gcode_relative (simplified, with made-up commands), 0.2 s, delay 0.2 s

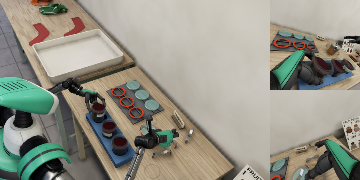R 630 -313 193, 49 58 -65, 77 -64 0, 96, tips 15 -12 123, 24 105 124, 7 107 125, -10 40 66, -21 39 60. L 488 84 107, -15 -85 -50, -99 13 8, 73, tips 15 -4 125, 23 -93 125, 5 -91 125, -10 -43 56, -22 -42 51. Base. Camera -8 -814 1186, 48 56 -68, 78 -62 5

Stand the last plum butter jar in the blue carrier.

T2 G91 G1 X0.4 Y0.0 Z-7.9 A0.0 B0.2 C0.0 S54.5
T2 M100 (thumb) -3.7 1.5 -0.6
T2 M100 (index) 0.3 1.2 0.1
